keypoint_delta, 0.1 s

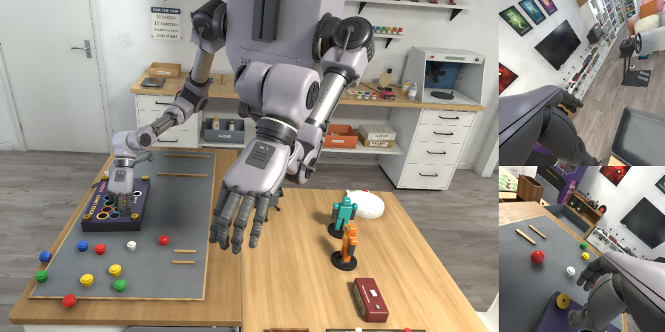R -355 740 992, 0 100 0, 6 0 -100, 41, tips 15 19 124, 23 75 125, 5 75 125, -11 40 66, -27 38 59. L 11 360 470, 0 100 0, 53 0 85, 96, tips 15 12 123, 26 -105 124, 5 -106 125, -16 -106 122, -40 -102 103. Base. Camera 1723, 3 48 87, 100 -7 0

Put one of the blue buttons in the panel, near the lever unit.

R499500501501499495500499504t500500500i500500500m500501500r500500500l500500500 L500500501 B492454549
